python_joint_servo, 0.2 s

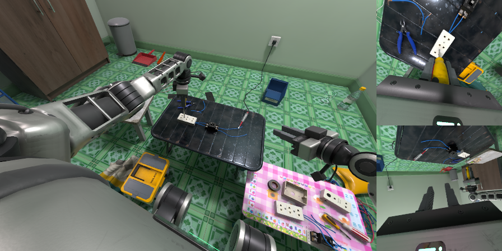R joints 20 39 -29 106 67 -43 -25, 510 -117 506, 57 68 -46, -77 64 0, 28. L joints 57 21 -37 42 42 -90 120, 584 296 412, 0 0 -100, -92 -39 0, 27. Torso joints 21. Base. Head 26 51. Camera 109 34 889, 57 28 -77, 45 -90 0
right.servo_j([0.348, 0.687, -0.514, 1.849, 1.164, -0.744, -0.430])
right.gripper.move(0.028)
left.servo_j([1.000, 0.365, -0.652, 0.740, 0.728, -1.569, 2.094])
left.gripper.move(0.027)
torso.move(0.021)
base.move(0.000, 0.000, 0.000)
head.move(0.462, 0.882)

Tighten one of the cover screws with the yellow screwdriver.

left.servo_j([0.996, 0.372, -0.673, 0.744, 0.746, -1.560, 1.909])
left.gripper.move(0.000)
head.move(0.459, 0.882)
